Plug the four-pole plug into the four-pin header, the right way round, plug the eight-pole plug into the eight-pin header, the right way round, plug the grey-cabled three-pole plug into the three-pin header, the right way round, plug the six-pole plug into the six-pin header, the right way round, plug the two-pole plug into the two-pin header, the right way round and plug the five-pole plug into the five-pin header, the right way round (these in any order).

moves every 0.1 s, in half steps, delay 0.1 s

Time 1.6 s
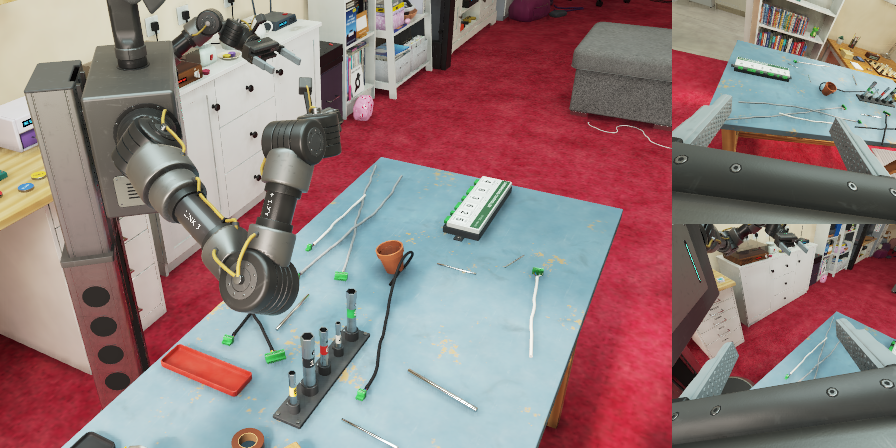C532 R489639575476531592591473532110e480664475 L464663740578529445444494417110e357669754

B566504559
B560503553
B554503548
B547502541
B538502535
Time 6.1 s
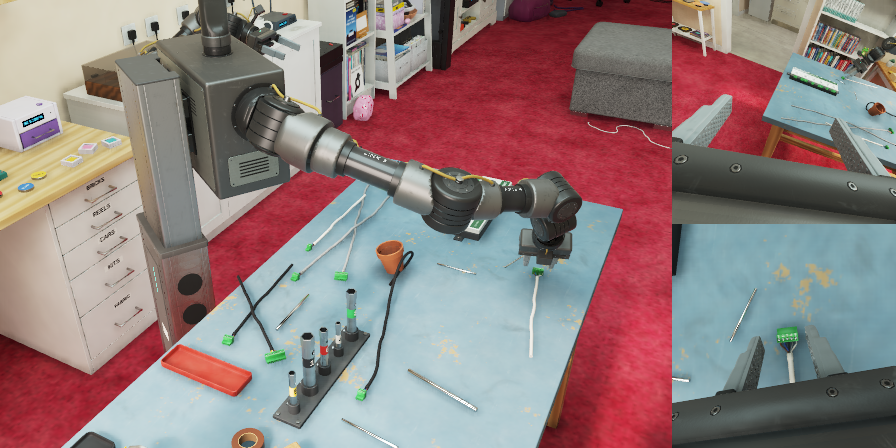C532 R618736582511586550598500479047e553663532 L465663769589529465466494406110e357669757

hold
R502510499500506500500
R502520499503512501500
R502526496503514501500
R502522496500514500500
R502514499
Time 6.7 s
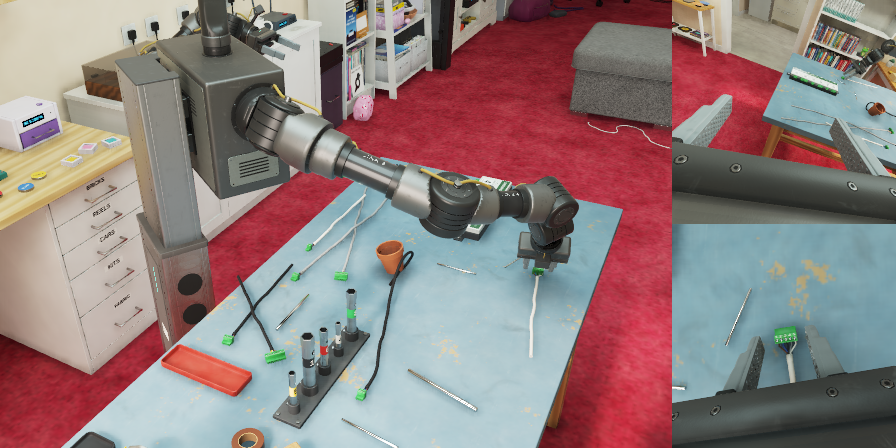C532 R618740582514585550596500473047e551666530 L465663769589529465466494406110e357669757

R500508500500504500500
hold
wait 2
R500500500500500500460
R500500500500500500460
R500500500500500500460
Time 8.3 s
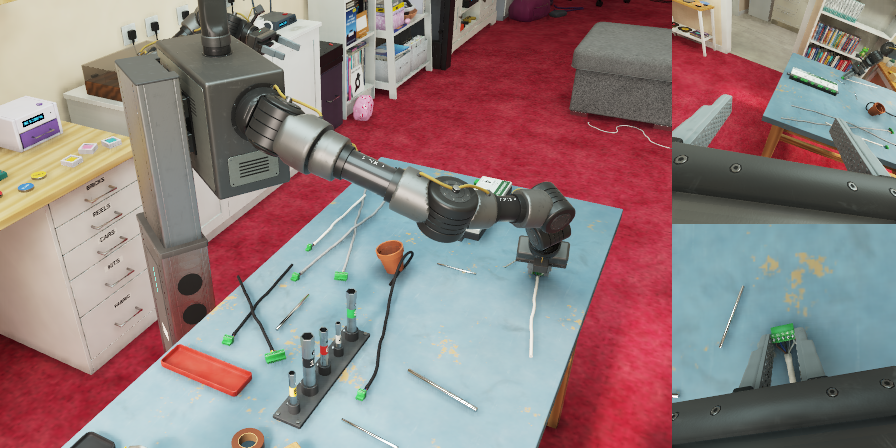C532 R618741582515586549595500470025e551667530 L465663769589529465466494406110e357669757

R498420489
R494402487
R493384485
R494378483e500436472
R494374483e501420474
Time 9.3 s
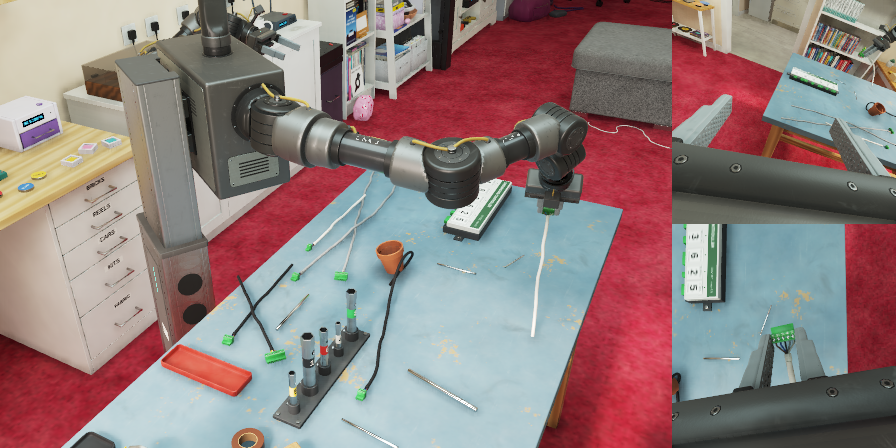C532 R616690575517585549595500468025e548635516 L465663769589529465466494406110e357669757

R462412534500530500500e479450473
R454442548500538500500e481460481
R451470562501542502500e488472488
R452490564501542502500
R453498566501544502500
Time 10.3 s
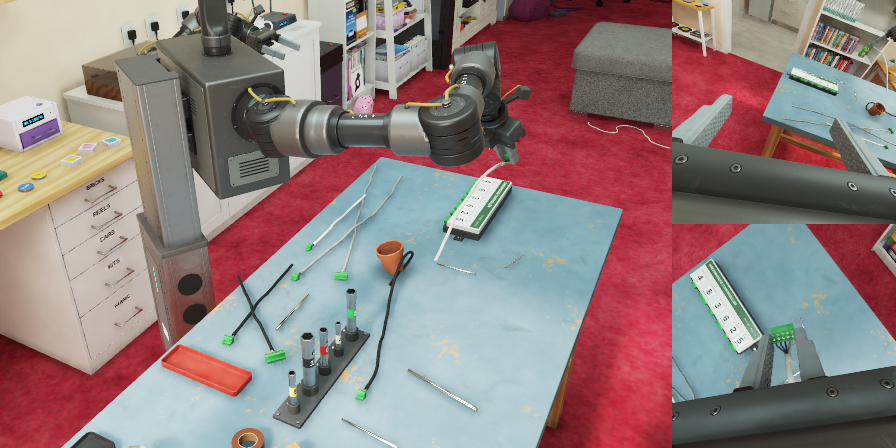C532 R594674601543585529556500417025e550617525 L465663769589529465466494406110e357669757

R449502563500544500500e520416607
R449502563500544500500e513412626
R448502562498544501500e501410637
R449500563501544502500e489412644
R448502562501544502500e475416653
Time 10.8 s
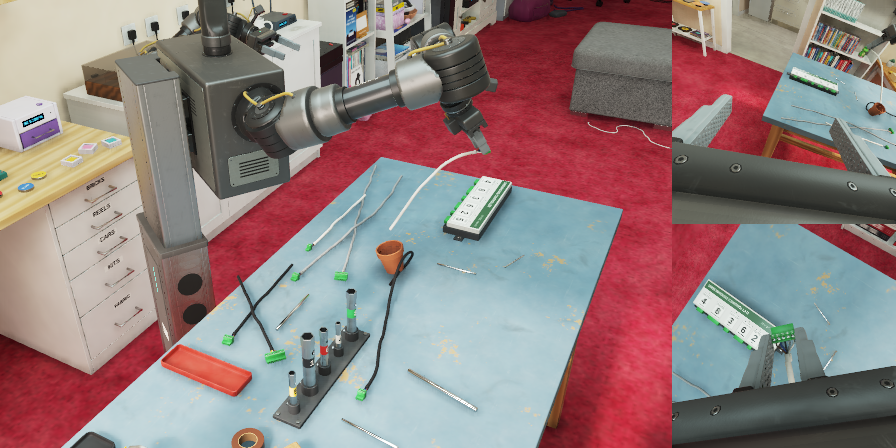C532 R582675616551585512523500403025e552596555 L465663769589529466466494406110e357669757

R448502562500544500500e462424654
R447502560498544501500e449434652
R448502562500544500500e441448646
R448504562500544500500e440464637
R448510562501544502500e440480629
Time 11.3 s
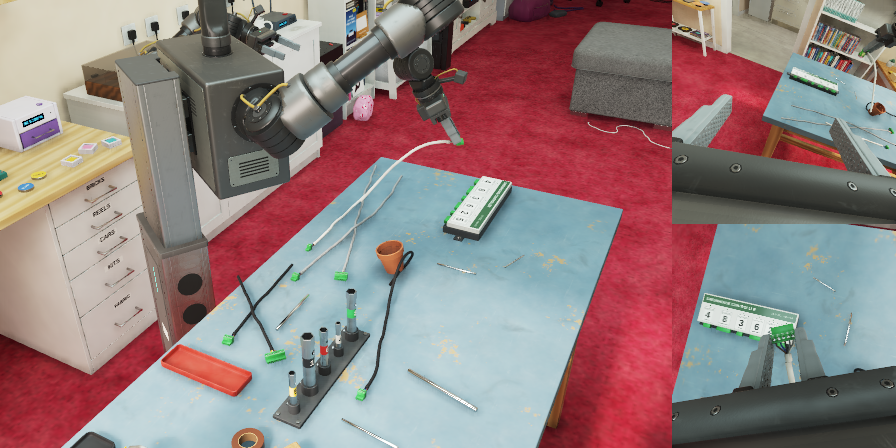C532 R570675631552585493487500401025e540581591 L465663769589529465466494406110e357669757

R450528560501544502500e452506622
R454552556500540500500e469536612
R468586543500532500500e493568597
R482608527500524500500
R497622511
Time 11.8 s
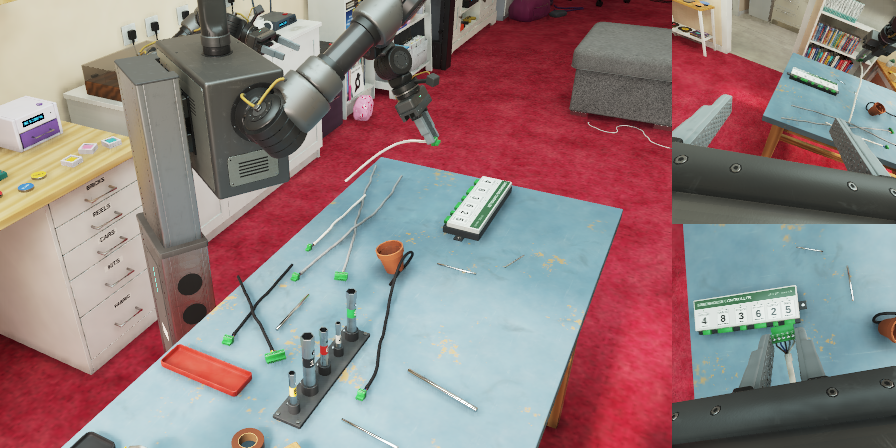C532 R559687644547585476455500411025e534591617 L465663769589529466466494406110e357669757

R506624499503506501500
R512624493
R512624493
R512622493500498500500
R512616493
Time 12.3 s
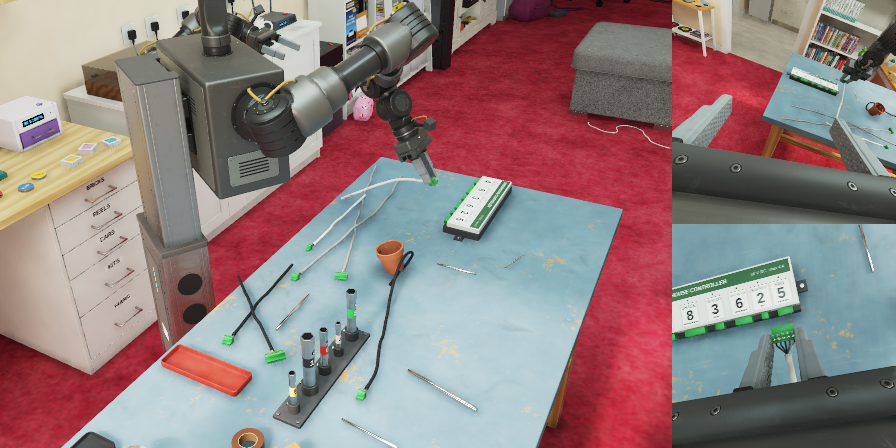C532 R561718644545586475451500413025e541615624 L465663769589529466466494406110e357669757

R512598493
R514574492e519580493
R519540489e523552479
R521516485e518526480
R517502490e509500488
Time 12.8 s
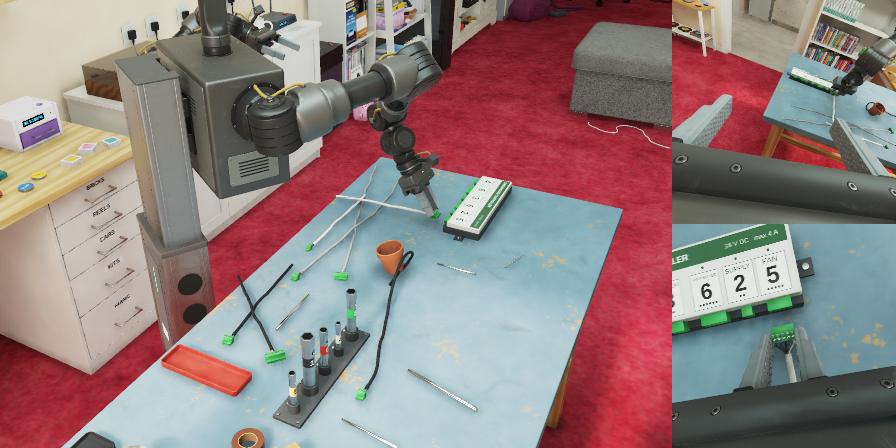C532 R564736642545585475452500413025e545631622 L465663769589529465466494406110e357669757

hold
hold
hold
hold
R504500495
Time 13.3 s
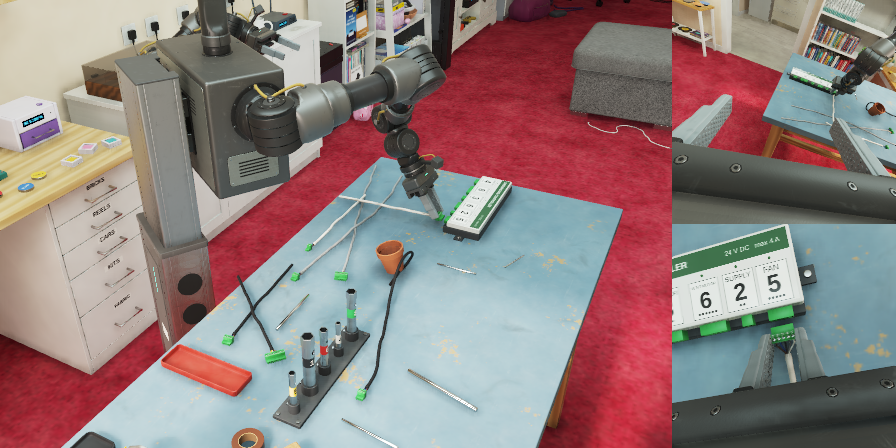C532 R566736641545586475452500412025e546631622 L465663769589529465466494406110e357669757

R508500493
R508500493
R507498496
R507498496
R509500495
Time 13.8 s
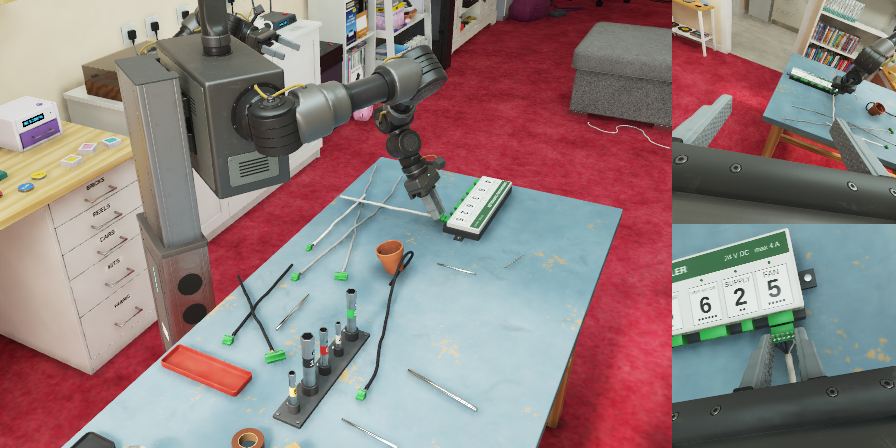C532 R567736640545586475452500412025e546630620 L465663769589529465466494406110e357669757

R510500494499500498500
R512500493498500497500
R515502491
R518502491499500494500
R518502491
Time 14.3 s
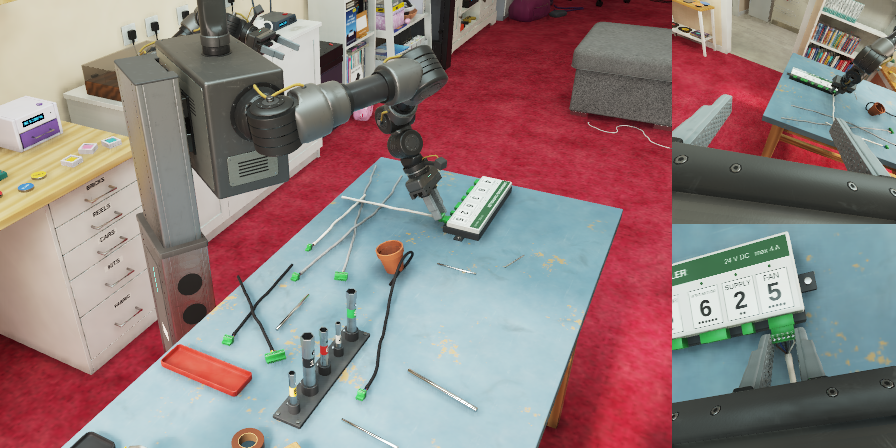C532 R568736640545586475452500412025e547631620 L464663769589529465466494406110e357669757

hold
hold
hold
R510500497
R505500501498500497510
R505500501498500497507
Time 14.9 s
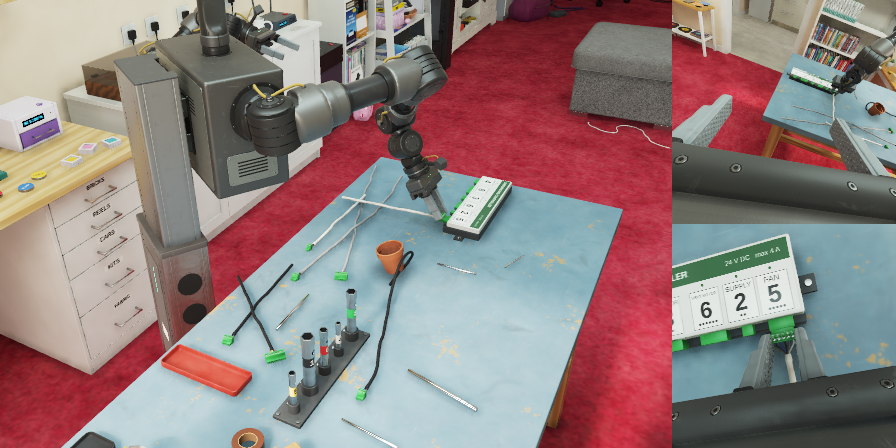C532 R568736640546585475451500413025e547631620 L464663769589529465466494406110e357669757

hold
R500500500
R496498500
R489502504
R482506509
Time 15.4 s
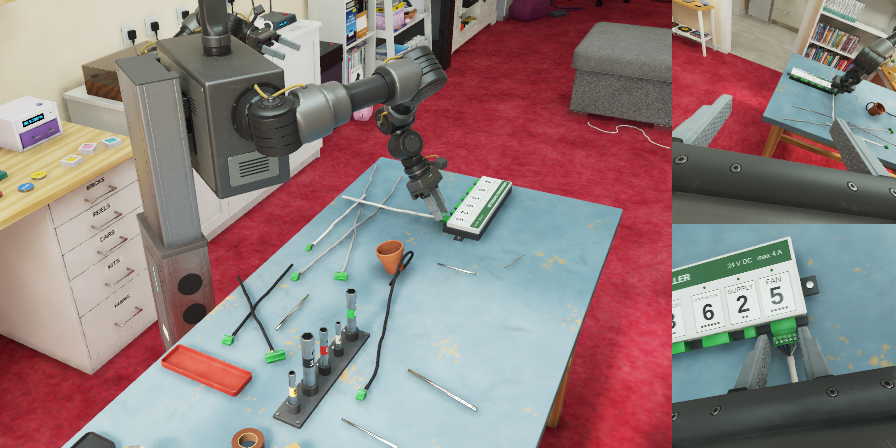C532 R568736640547584474451500413032e546631621 L465663769589529465466494406110e357669757

R481508511
R485504509
R490502506
R492502502
hold
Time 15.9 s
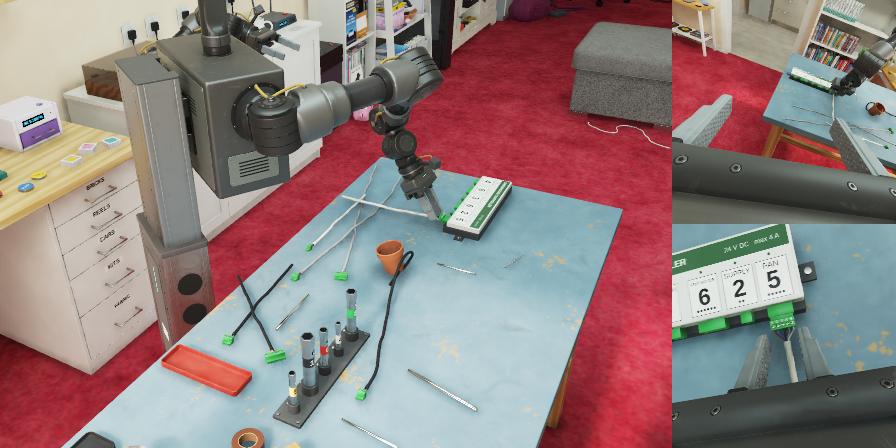C532 R565737642547584474452500413032e544633624 L465663769589529465466494406110e357669757

hold
hold
R500500500500500500485
hold
hold
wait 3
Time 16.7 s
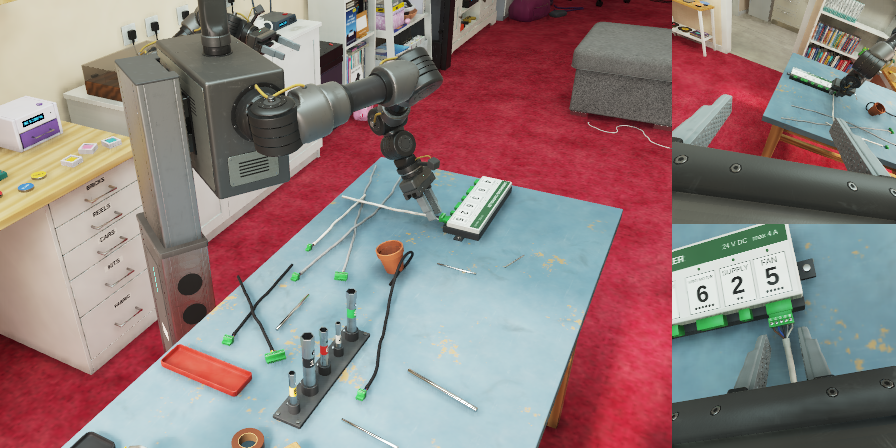C532 R564738642547584474452500413022e544633624 L465663769589529465466494406110e357669757

hold
hold
R503498498
R507498496
R510500494
R515502491
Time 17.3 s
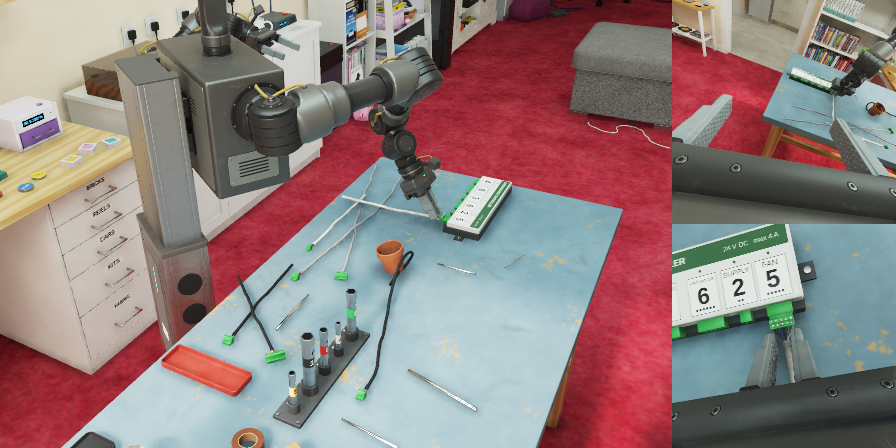C532 R565738641547584474452500413017e545632623 L465663769589529465466494406110e357669757

R517502490
R519500489
R523502488
R525506487
R525506487
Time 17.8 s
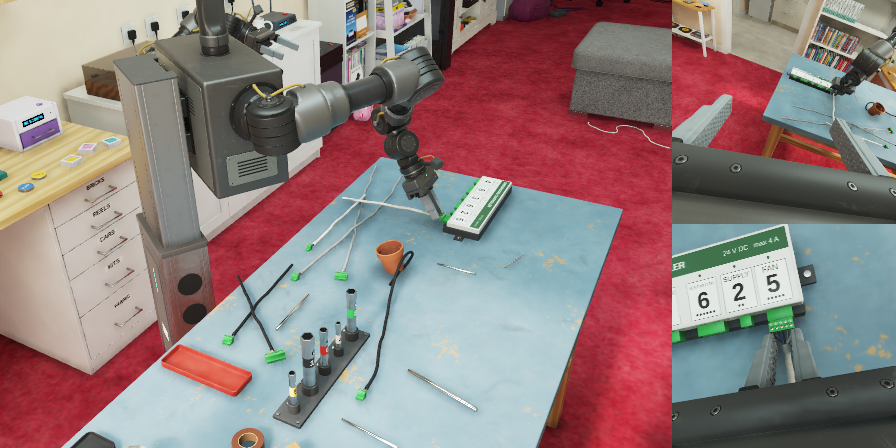C532 R566737641546585474452500412017e546632622 L464663769589529466466494406110e357669757

hold
R520504490
R512504493
R506506499
R498504501
R498502504501500497517
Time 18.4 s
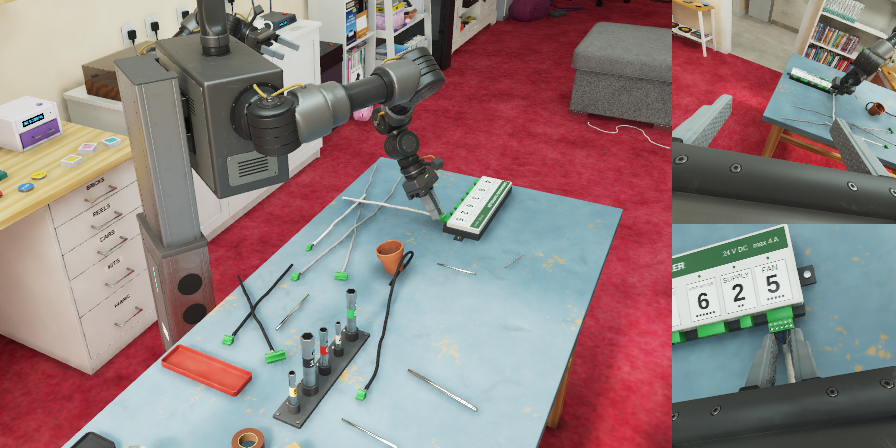C532 R566738641546585474451500413017e545633622 L465663769589529465466494406110e357669757

hold
R498500501
hold
R498500501
R500500500
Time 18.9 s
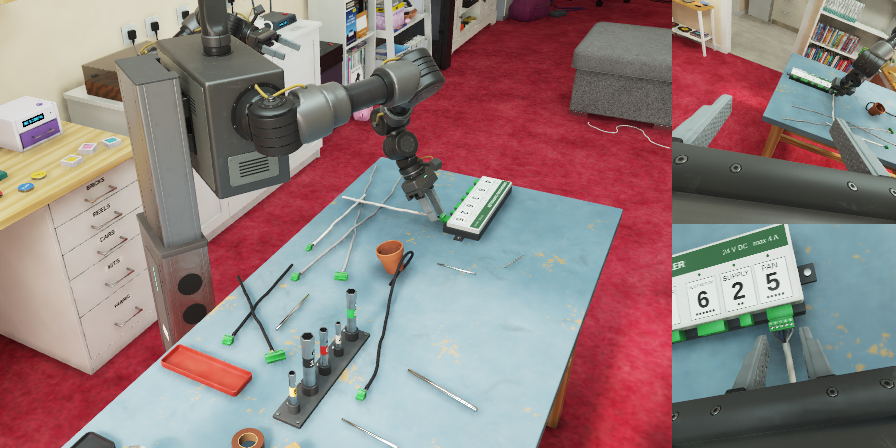C532 R566738641547585474451500413034e545633623 L465663769589529465466494406110e357669757

hold
hold
R497500499
R496500500
R493500500
R494498501
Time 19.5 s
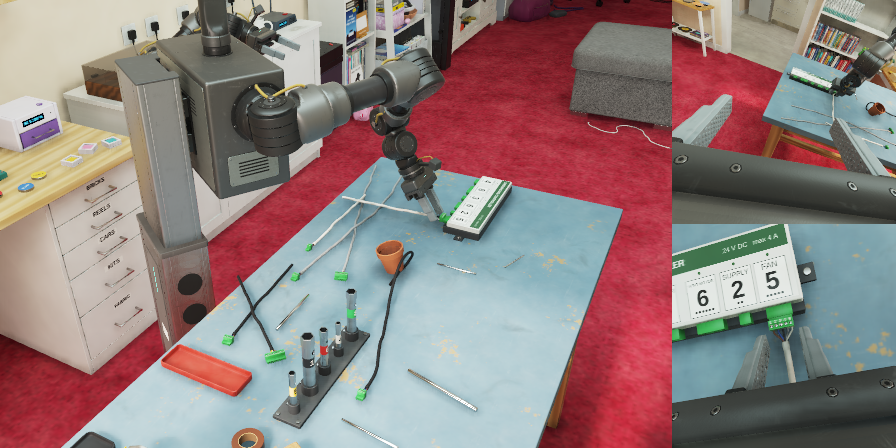C532 R565738641547585474451501413034e545633623 L465663769589529465466494406110e357669757

R496498500
hold
hold
R500500500500500500483
hold
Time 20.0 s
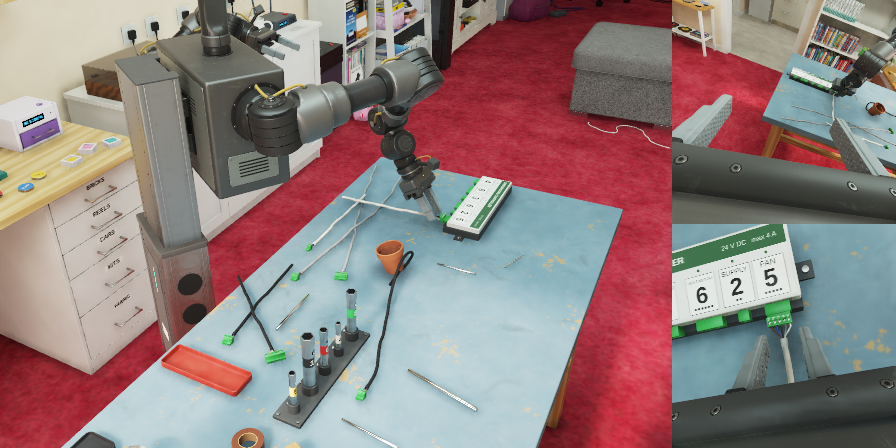C532 R564737642547585474451501413030e545633623 L465663769589529465466494406110e357669757

hold
hold
R501500497
R504500495
R509500495
R513502494
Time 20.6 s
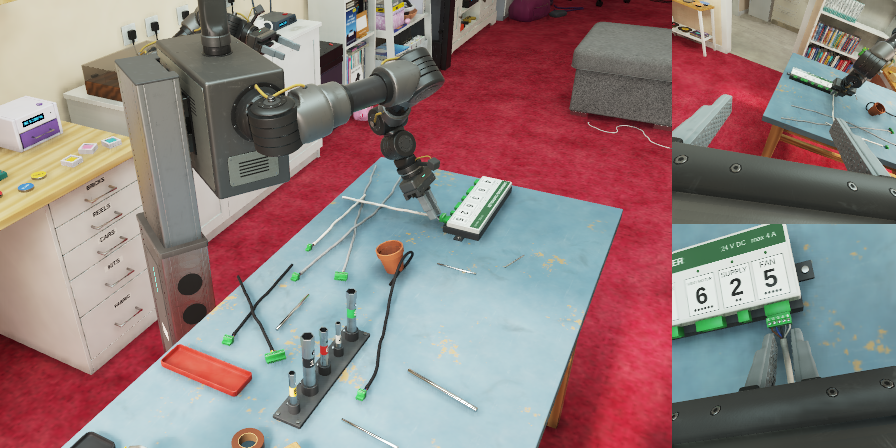C532 R565737641547584474451500413017e545633622 L465663769589529465466494406110e357669757

R515502491
R519502489
R526502485
R529504482
R531506481499500498497e505496492
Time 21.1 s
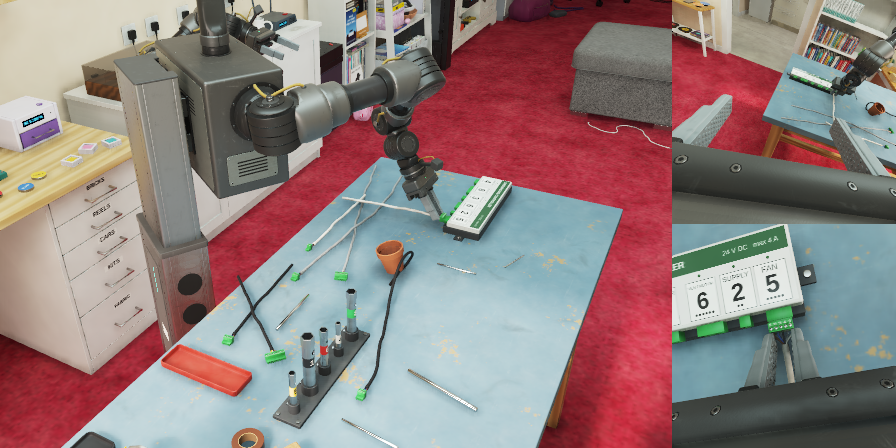C532 R566737641546585475452500412018e547632620 L464663770589529466466494406110e357669757

R529506482498500497496e502500496
R526502485498502497509e502500496
R516504488e500504500 L508500498
R506504494 L510498497
R499502498497500495500
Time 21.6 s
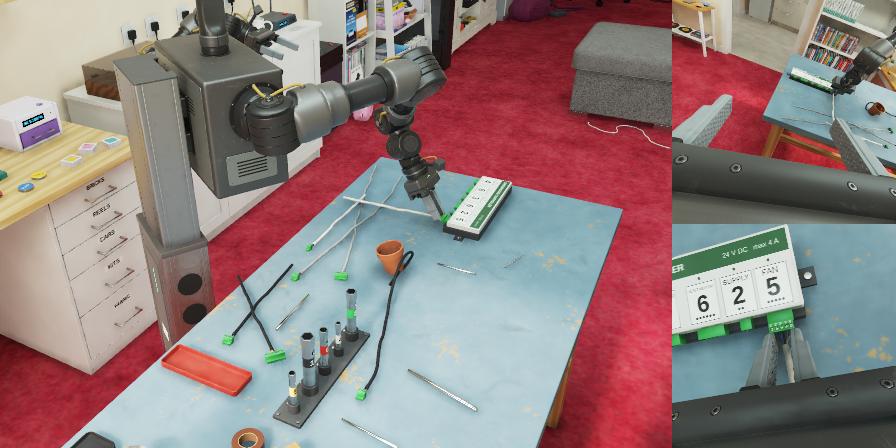C532 R567738640545586475451500413017e546632621 L464663770589529465466494406110e357669757

R492500502498500497517 L501498497
R492500502
hold
R497498502
hold
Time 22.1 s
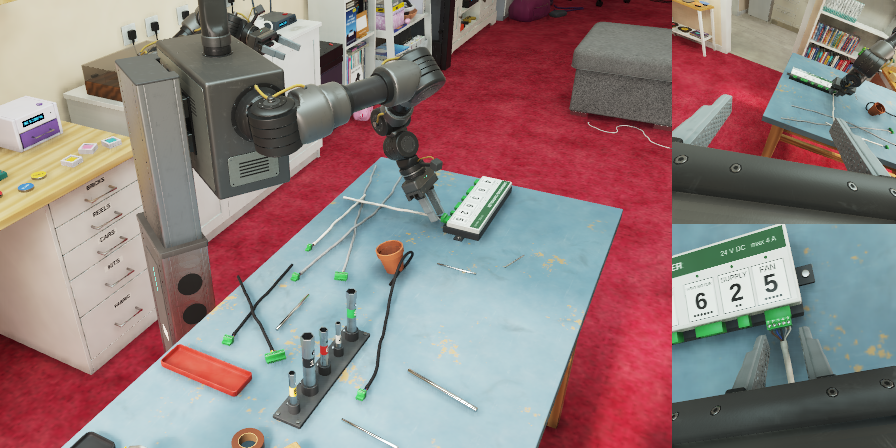C532 R566738641546585474451500413034e545632622 L465663769589529465465494406110e358669757

R500500500
hold
hold
R514496492
R524494486
R524494486
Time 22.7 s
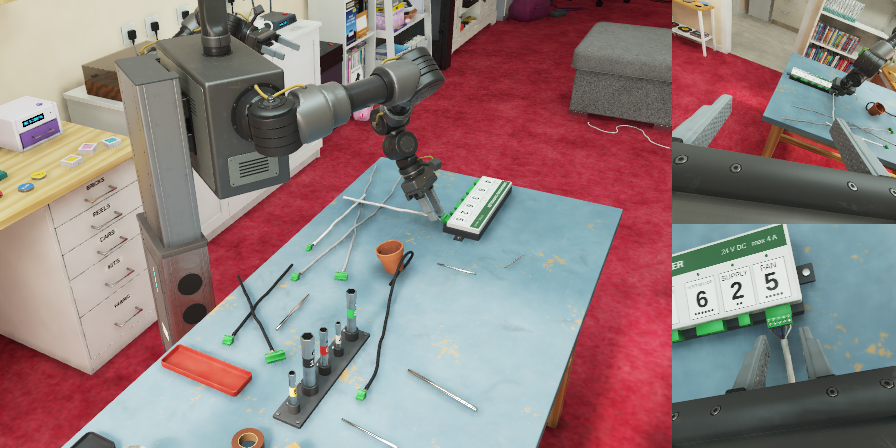C532 R567737640547585474451500413034e546632621 L465663769589529465466494406110e357669757

R512498493
hold
L500500500
R500500500498498501466
hold
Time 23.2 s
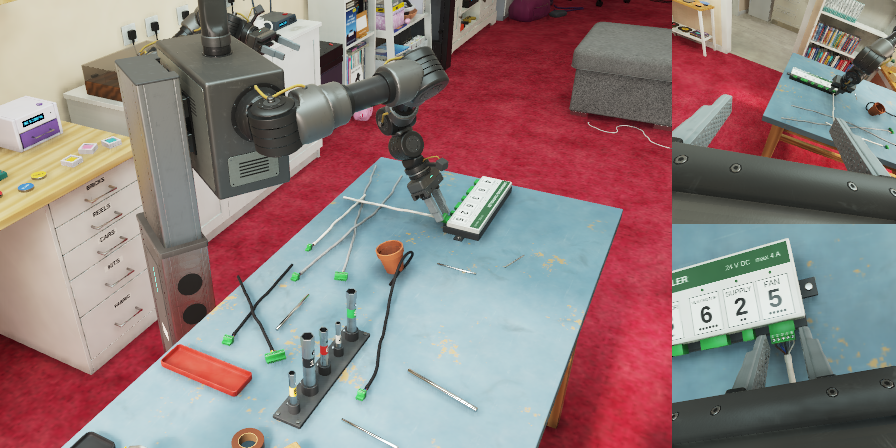C532 R569737639547585474451500413034e547631620 L465663769589529465466494406110e357669757

R502500499500500500500
hold
hold
R497500499
R496500500
hold
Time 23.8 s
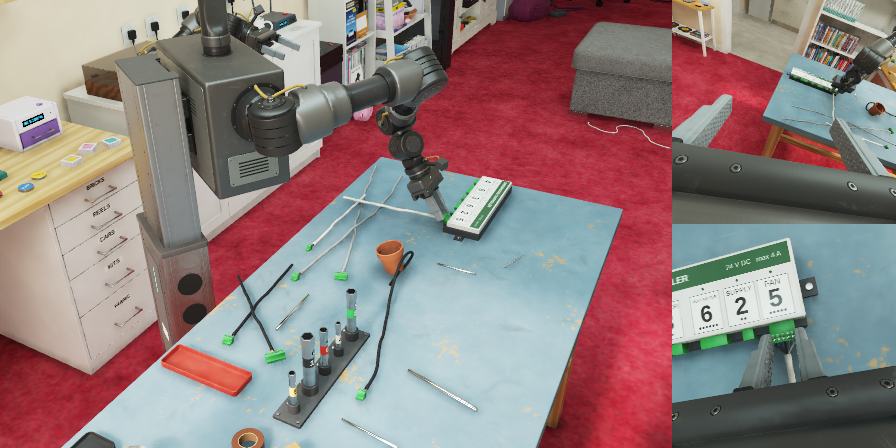C532 R569737639547585474452500412025e547631620 L465663769589529465466494406110e357669757

R496500500500500500500
hold
hold
R496500500500500500510
R496500500500500500508
hold
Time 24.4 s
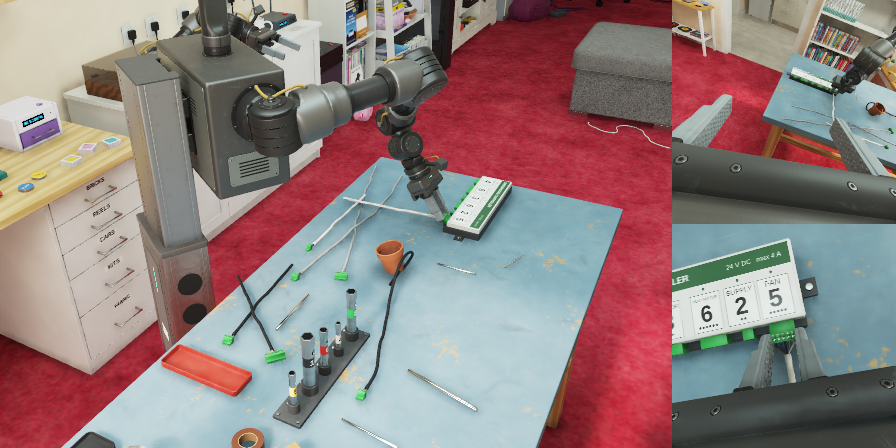C532 R569737639547584474452500412025e546631621 L465663769589529465466494406110e357669757

hold
hold
hold
R497488502
R486468508
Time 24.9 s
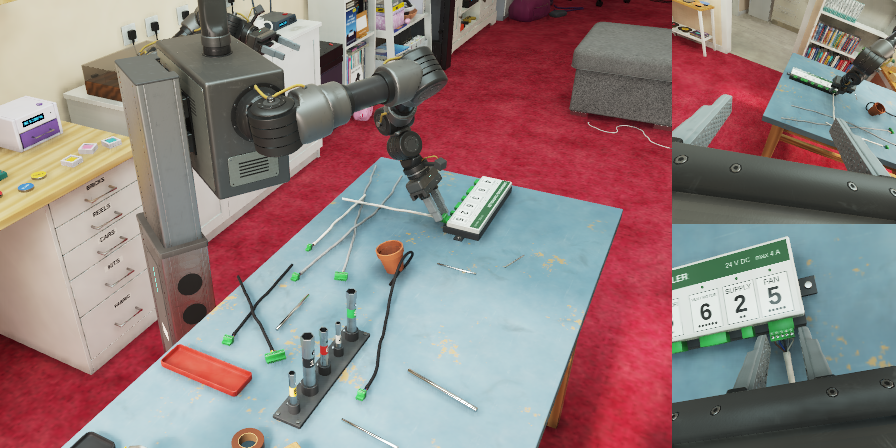C532 R568737639547584474452500412033e546631621 L465663769589529465466494406110e357669757

R484448505500494500500
R492436495501482497500
R509438483500472493500e505434474
R519446474499466491500
R525454468499462491500
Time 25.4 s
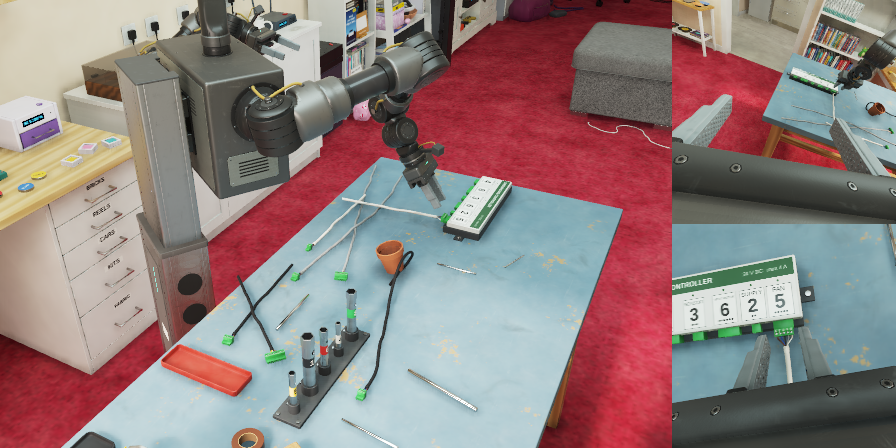C532 R567724638553583481464501407033e547618617 L465663769589529465466494406110e357669757

R527458467499462491500
R527458467499462491500
R527456467499462491500e531474416
R525456468500460493500e533480403
R525458468500460493500e533486392
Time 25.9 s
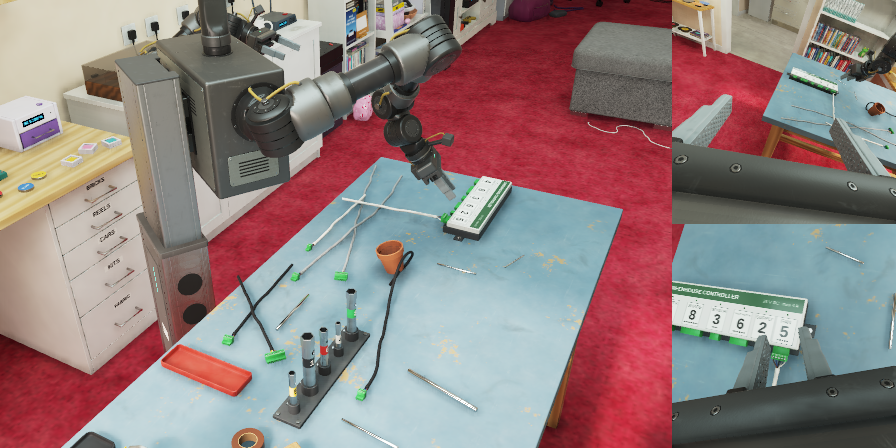C532 R574713631562579499495502400033e553610599 L465663769589529465466494406110e357669757

R527456467499460491500e530490379
R525458468501462490500e530506360
R524458469501462490500e525520345
R524458469502462492500e514526333
R522460470500464493500e503536335
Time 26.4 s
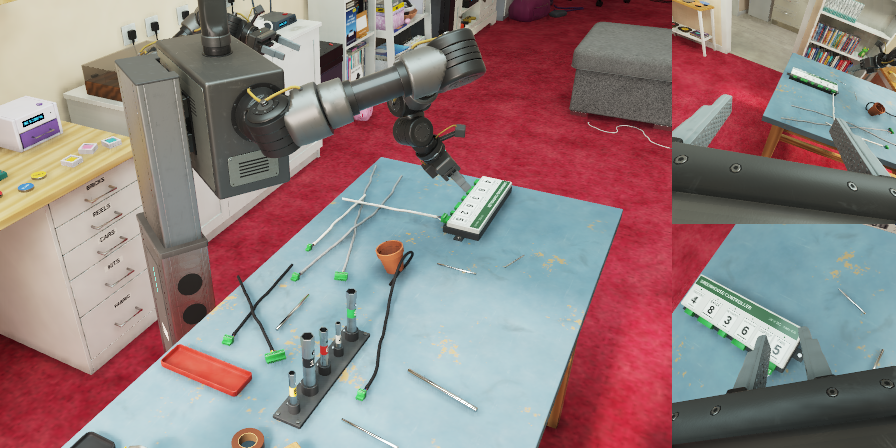C532 R580703623564574520528502404033e559611565 L465663769589529465466494406110e357669757

R518466473500470493500e493538357
R512474481500478493500e489530397
R509482488500484496500
R505490497501490497500
hold
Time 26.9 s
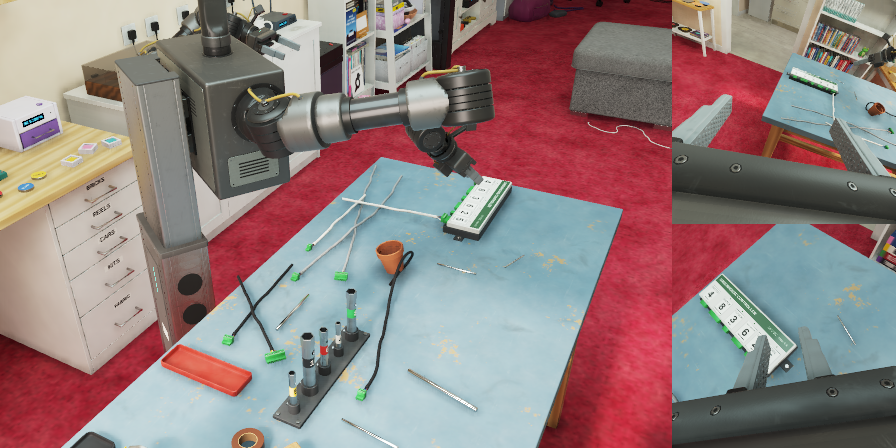C532 R583696618562571533547500412033e557617542 L465663769589529465466494406110e357669757

R500500500
R500500500500500500500
hold
B500500499
B500500490
B500500473
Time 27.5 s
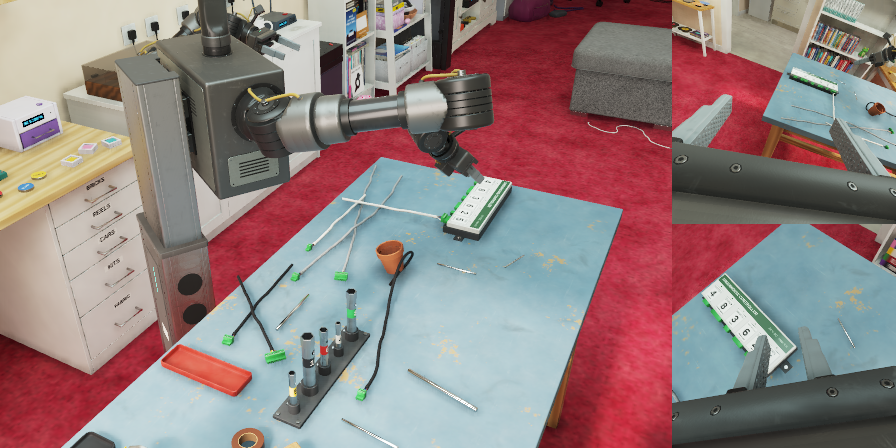C532 R583696618562571534548500412033e557617541 L465663769589529465465494406110e358669757

R501500495 L503500498 B500500455
B500500441
L504498495 B500500435
B500500434
B500500442
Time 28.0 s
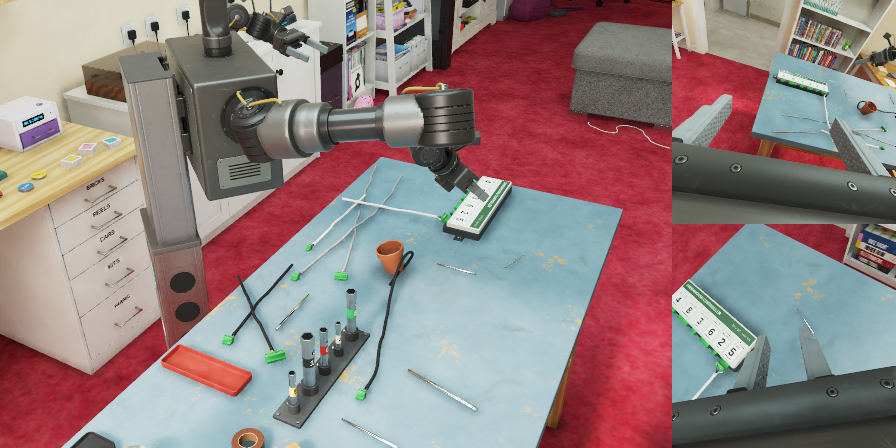C532 R581696588567571522531500405033e539617515 L492663759581529450449494414110e388669767

B500500457
B500500475
L498500504 B499500488
R500500504 L496500505 B496500491
B491500482
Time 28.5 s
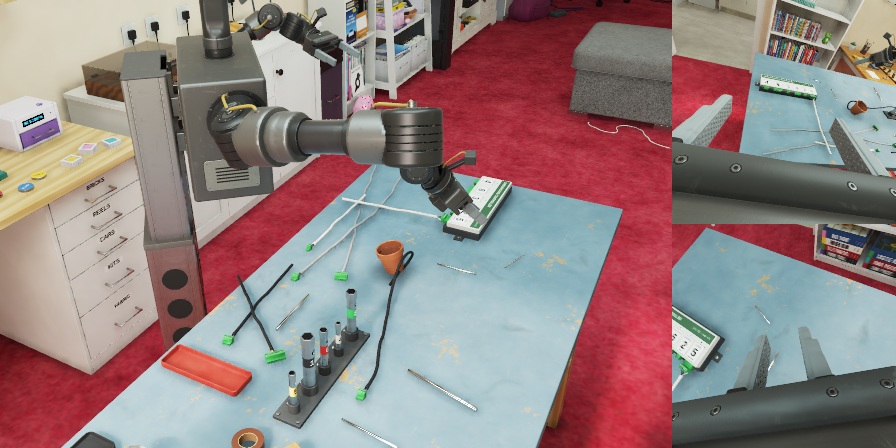C532 R577696571569571514520500402033e528617504 L508663750575529441440494420110e401669770

R497498499 L499498498 B486500470
B481501459
R496498493 B477501450
L498500497 B473501442
L499500498 B469502435
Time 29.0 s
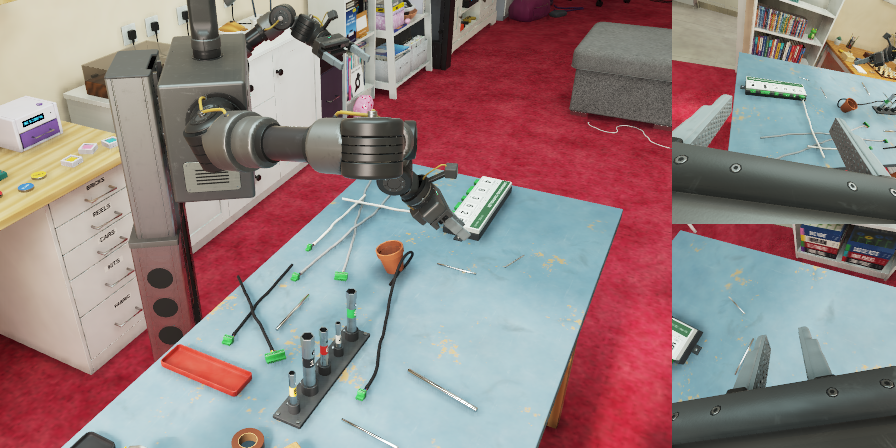C532 R561696549571571505507500400033e501617488 L516663736567529432430494429110e414669770

B466502427
L499498498 B464503422
R498500497 B462503420
B461503417
B460503416
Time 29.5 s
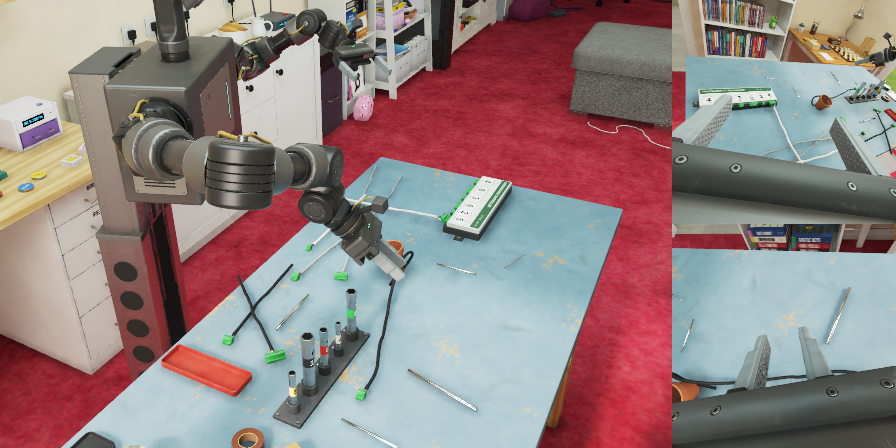C532 R520696513569571486480500402033e443618470 L527663705546530416413494450110e439669764

B460503415
B460503415
R498498501 B462503420
B464503424
B467502429
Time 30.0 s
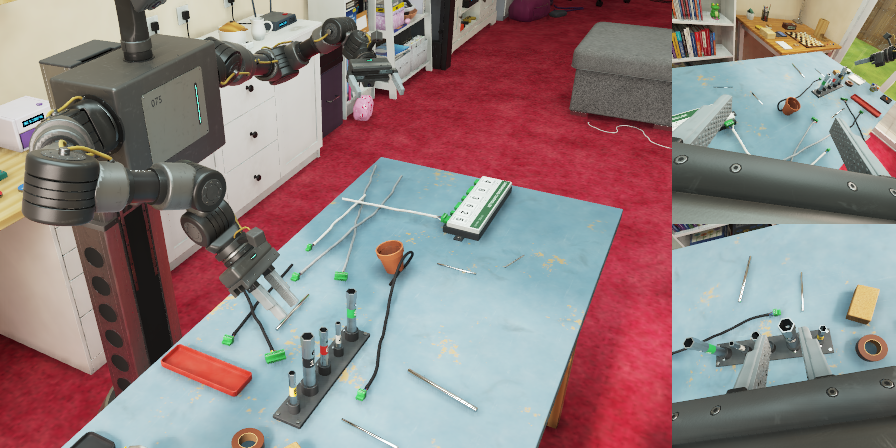C532 R465696487562571466452500412033e380618469 L528663669519529406403494478110e462669752

B471502437
B473502443
R503500501 B477502451
L499500503 B482501462
R503500501 B486501472
